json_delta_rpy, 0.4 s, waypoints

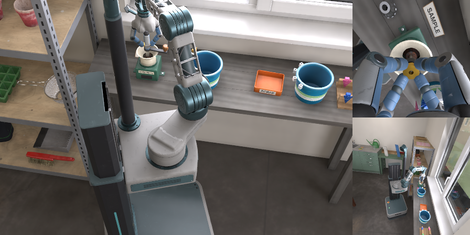R 67 512 180, 0 0 -100, 100 -7 0, 22, tips 0 -21 156, 21 0 156, 0 21 156, -21 0 156. Base. Camera -66 -921 1494, 11 61 -79, 98 -19 -1

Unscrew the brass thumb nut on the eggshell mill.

{"arm": {"position": {"x": 0.1, "y": -0.1, "z": 1.2}, "rotation": {"roll": -0.1, "pitch": -0.1, "yaw": 55.9}, "grip": 0.05, "thumb": {"thumb_x": 0.0, "thumb_y": 28.8, "thumb_z": -19.8}, "index": {"index_x": -42.9, "index_y": 0.0, "index_z": -35.9}, "middle": {"middle_x": 0.0, "middle_y": -42.8, "middle_z": -35.9}, "ring": {"ring_x": 42.8, "ring_y": 0.0, "ring_z": -34.8}}, "base": {"forward": 0.6, "left": 0.0, "turn_left": 0.0}}
